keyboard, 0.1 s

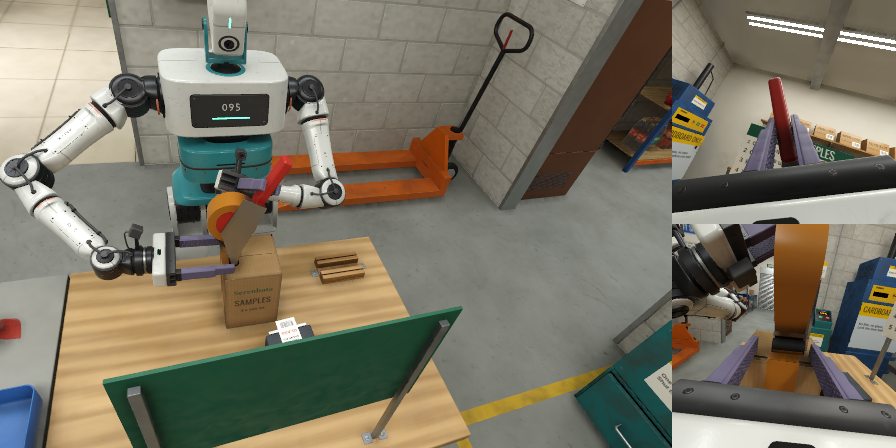R -140 770 679, 96 4 29, 29 0 -96, 84. L -53 564 700, 47 -59 -66, -87 -42 -25, 24. Base. Camera 1793, 11 67 73, 99 -17 0

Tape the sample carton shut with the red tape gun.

L> d8 f2 w3 j2 x24
